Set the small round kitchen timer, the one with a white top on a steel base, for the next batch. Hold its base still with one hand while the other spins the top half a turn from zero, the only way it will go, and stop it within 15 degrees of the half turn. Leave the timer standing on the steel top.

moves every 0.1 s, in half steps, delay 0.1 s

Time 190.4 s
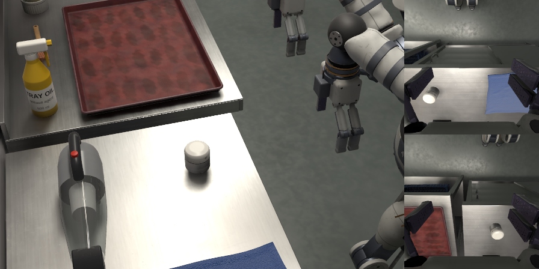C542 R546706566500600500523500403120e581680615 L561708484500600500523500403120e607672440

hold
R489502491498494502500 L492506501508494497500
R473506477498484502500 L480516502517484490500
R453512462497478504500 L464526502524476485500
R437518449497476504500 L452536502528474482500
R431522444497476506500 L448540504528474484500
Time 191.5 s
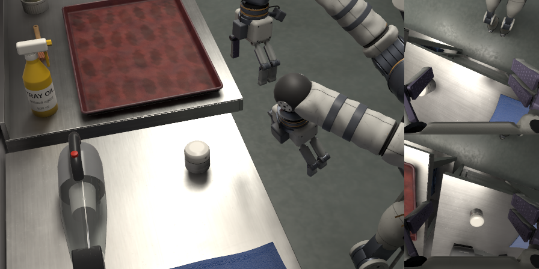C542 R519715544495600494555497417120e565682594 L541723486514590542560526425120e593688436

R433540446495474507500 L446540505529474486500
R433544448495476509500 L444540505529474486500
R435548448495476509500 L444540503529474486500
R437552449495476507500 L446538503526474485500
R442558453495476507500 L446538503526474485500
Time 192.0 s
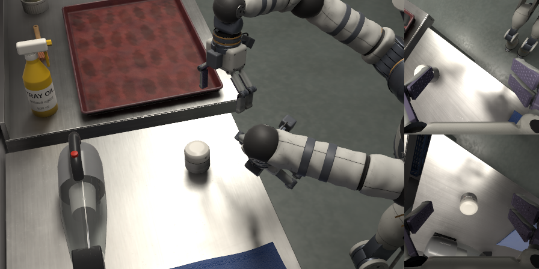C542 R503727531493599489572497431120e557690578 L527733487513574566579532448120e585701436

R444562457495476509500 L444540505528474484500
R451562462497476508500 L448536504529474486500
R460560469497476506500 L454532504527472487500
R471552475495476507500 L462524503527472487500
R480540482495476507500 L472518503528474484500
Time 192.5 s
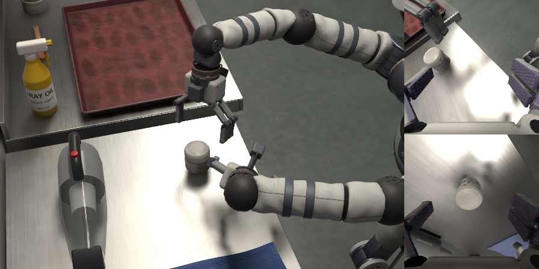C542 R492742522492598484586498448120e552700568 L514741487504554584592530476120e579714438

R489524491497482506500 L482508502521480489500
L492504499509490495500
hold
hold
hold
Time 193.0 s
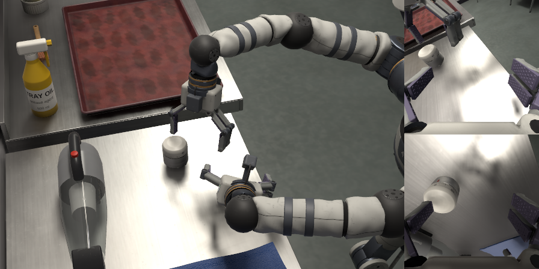C542 R491745520491598482589500455120e551701569 L512743488499546589596527487120e580717435

R466490514489504505500 L500498500511490495500e513514472
R435480530477508513500 L500498500523478487500
R432488533472510516500 L498498500528474484500
R449498525474508515500 L498498500526476485500
R471502514483506510500 L500498500517484490500
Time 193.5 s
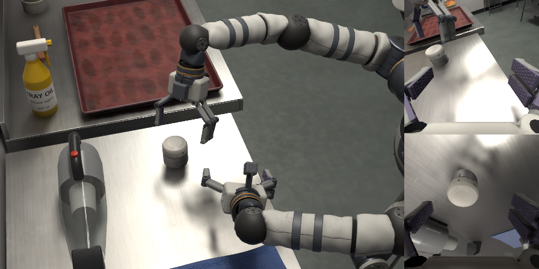C542 R479743526481592466587500451120e550704574 L511742488488531594598518507120e585721425

hold
hold
hold
hold
R495524495500500500463e496518502
R493544489500500500460
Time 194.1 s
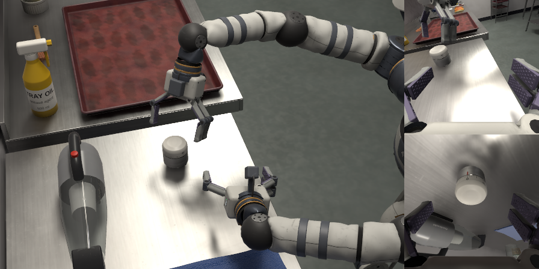C542 R478743526478591464586500449120e549705576 L512742488485529595598516510120e587722424

R495540491500500500460 L500502500
R498514496500500500460
R500500500498500500460
R502500500500500500469
R500500500500500500500
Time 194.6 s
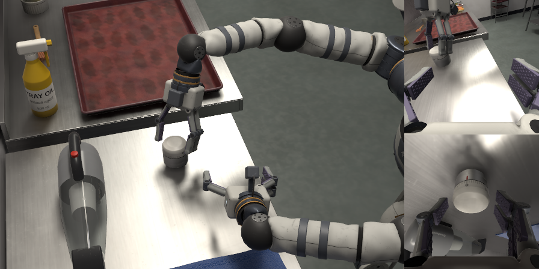C542 R477749525479591463586500449080e548708576 L512742488485529595598516510120e587722424

hold
hold
hold
hold
hold
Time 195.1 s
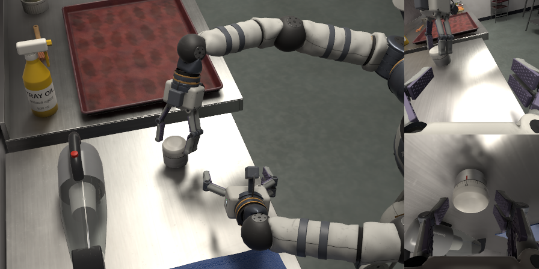C542 R477749525479591463586500449061e548708576 L512742488485529595598516510120e587722424

hold
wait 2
R502492500 L491510525509492495500
R506482501 L480518551517486492500
R519464506 L476526567521482489500
R535452510 L476522569521480489500
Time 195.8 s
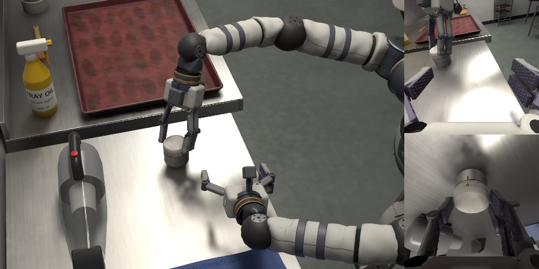C542 R478747525479591464586500449061e549706578 L509745494481522596598512517120e585726425

R561450517 L477524571521480487500
R579462520e529470589 L475524574519480490500
R579480522 L472522584513486492500e477538541
R565490518 L471514590506494497483
R537500509 L470512586
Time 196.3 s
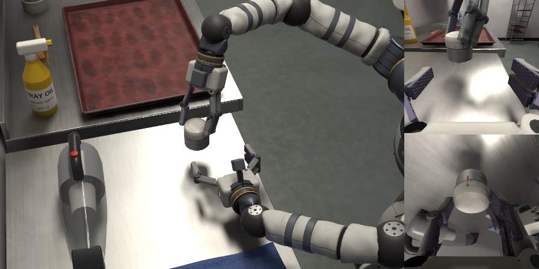C542 R494738529477590464586501449061e555699597 L502750514469510594595500531120e580734434

L474508580500498500463
L481508561500498500500
L487504540
L492502519
hold
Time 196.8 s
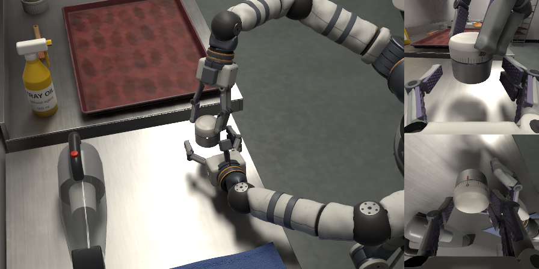C542 R497738530479591463586500449061e556699598 L497752529469510594595500531083e575735446

hold
hold
hold
hold
L500500500500500500470
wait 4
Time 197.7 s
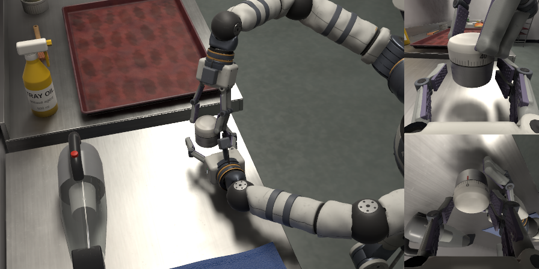C542 R497738530479591463586500449061e556699598 L496752530468510594595500532077e575735446

hold
hold
hold
R500500500500500500516
L500500500500500500490
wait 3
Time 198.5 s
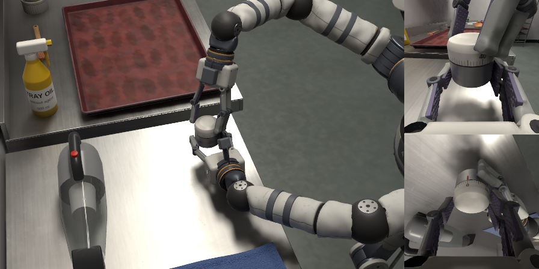C542 R497738530479591463586500449070e556699598 L497752530468510594595500532060e575736446

hold
hold
hold
R500500500506498497500
R500502498515496492500
R500504496525494487500
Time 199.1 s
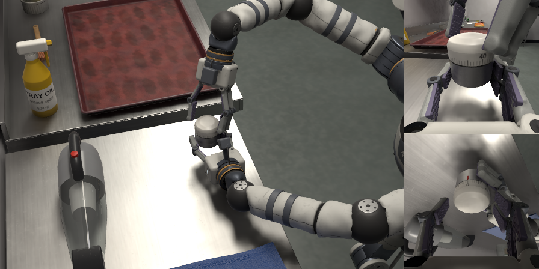C542 R497738530481593467587500450077e555698595 L497752530468510594595500532060e575736446

R500506496528494484500
R500506498528494484500
R502504500527494487500
R500504500529494486500
R498506498529496486500
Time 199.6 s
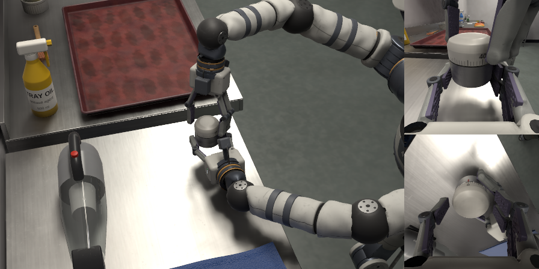C542 R497739530495599490590500456077e553697574 L497752530468510594595500532060e575735446

R500506498523496489500
hold
hold
hold
L500500500
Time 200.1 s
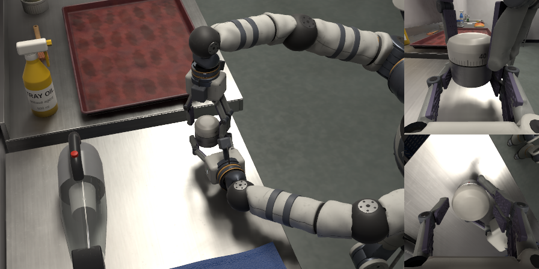C542 R497740530500600500590500457077e553699564 L497752530468510594595500532060e575735446

R500500498500500500475
hold
hold
hold
hold
R502500500
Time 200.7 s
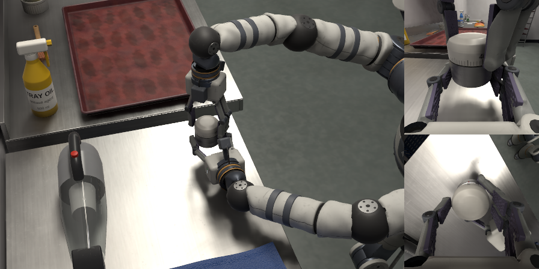C542 R496740530500600500590500457061e553699563 L497752530469510594595500532060e575736446

R502500500500508500500
R502500500500546500500
R500500500500590500500
R500500500500614498500
R502500500500618498500
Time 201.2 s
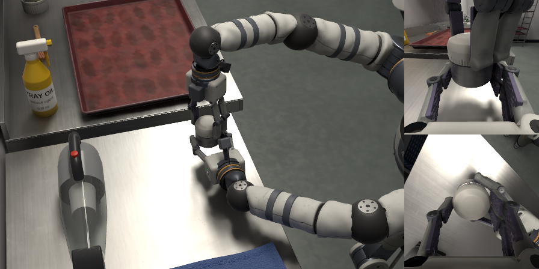C542 R496740530500600500566500425061e553699563 L497752530469510594595500531060e575736446

R502500500500618500500e498500502
R504500500500618500500
R502500500500618500500
R502498500500616498500
R502500498500618498500
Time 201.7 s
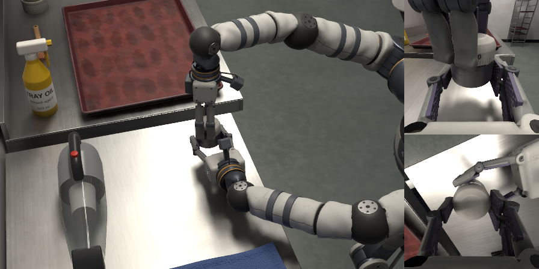C542 R496740530499600500468500405061e553698563 L497752530469510594595500531060e575736446

R502502498500618500500
R502500498500618500500
R502500498500618500500
R502500498500618500500e502500502
R502500498500614500500
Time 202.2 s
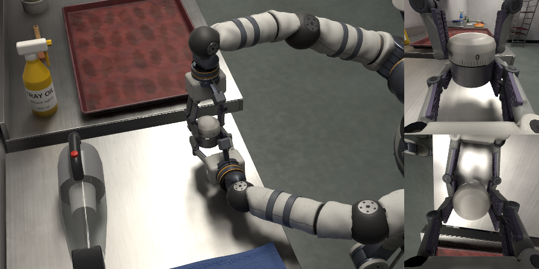C542 R496740530500600500402500480061e554697562 L497752529468510594595500532060e575736446

R502500500500598500500
R502500500500574500500
R502500498500542500500
hold
hold
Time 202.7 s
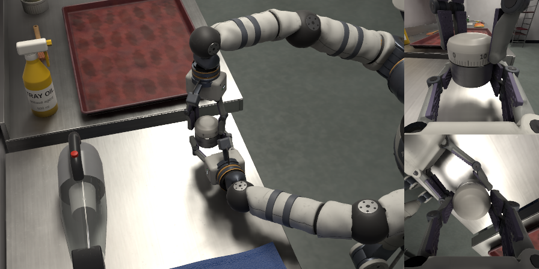C542 R497740530499600501410499544061e554696562 L497752529468510594595499532060e575736446

R500500500498500498500
hold
hold
hold
L502500502500500502515
hold
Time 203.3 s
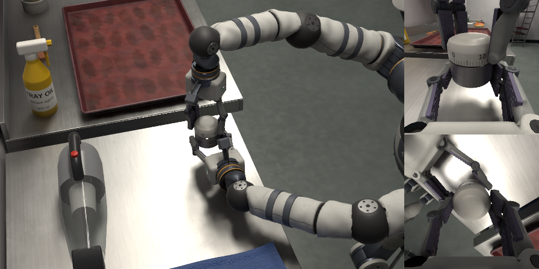C542 R496740530500600500410500545061e554696562 L497752529468510594595499532060e575735446

hold
R500500500500500500500 L500500502
hold
hold
R500506500 L506498481500500500540
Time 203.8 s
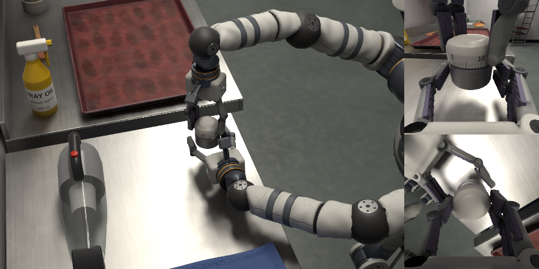C542 R497740530500600500411500545061e554696562 L497752530468510594595500532075e575736446

R496518499 L516494448500500500540
R494534497 L526488416500500500534
R491546495 L532478401
R494544497 L530464404
R496532499 L527446412e538470435
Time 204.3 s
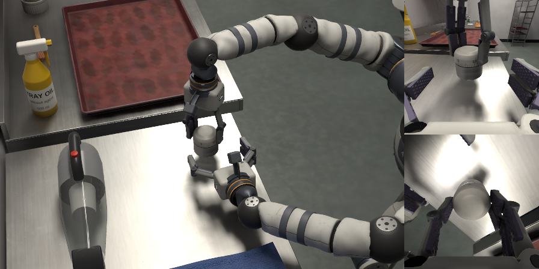C542 R495749529500600500411500545061e553699563 L503747510468510594595500533120e583731429

R500516500 L520450437e529476456
R500506500 L512472468
L503492494
hold
hold
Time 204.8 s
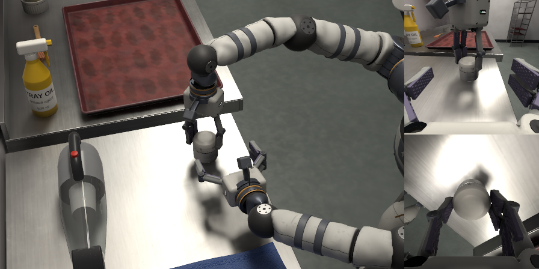C542 R495751529500600500410500545061e552700564 L506741502468510594595500532120e586728423

R500502500500500500514
hold
hold
hold
hold
hold
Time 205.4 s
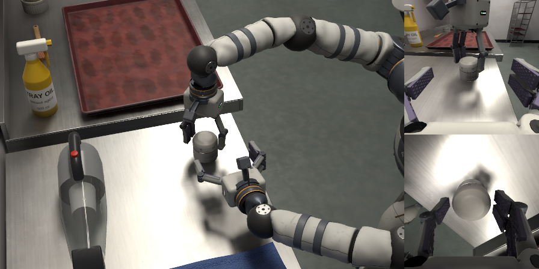C542 R495751529500600500410500545075e552700564 L506741502468510594595500532120e586728423

R500494502500500500540
R504472501500500500540
R511446505500500500535
R527428509
R544426515e521450540
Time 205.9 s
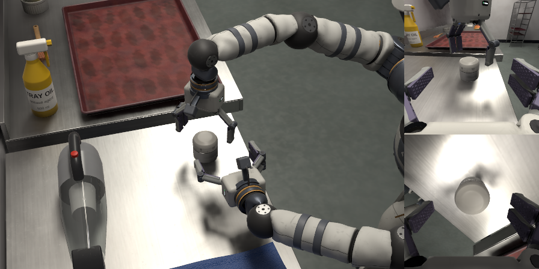C542 R496744530500600500411500545120e555695565 L506741502468510594595500532120e586728423

R559440523
R563460524
R546482516
R521494505
hold
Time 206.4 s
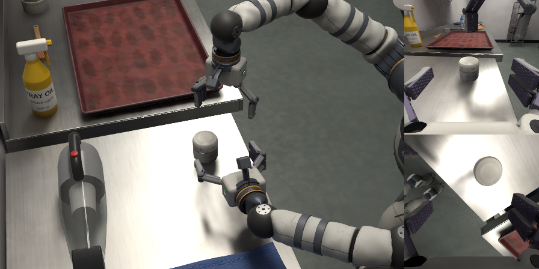C542 R509733534499600500410499545120e560684577 L506741502469510594595500532120e586728424

hold
hold
R500500500
hold
hold
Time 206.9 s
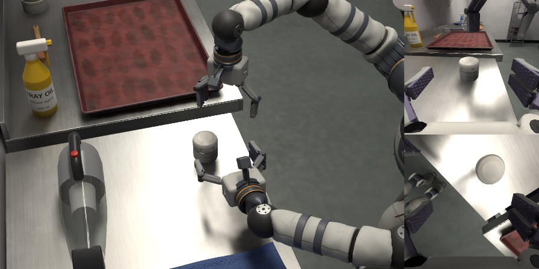C542 R509733534500600500410500545120e560685577 L506741502468510594595500532120e586728423

hold
hold
hold
hold
hold
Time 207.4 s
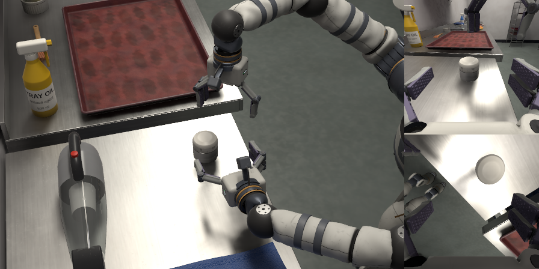C542 R509733534500600500410500545120e560685577 L506741502468510594595500532120e586728423

done
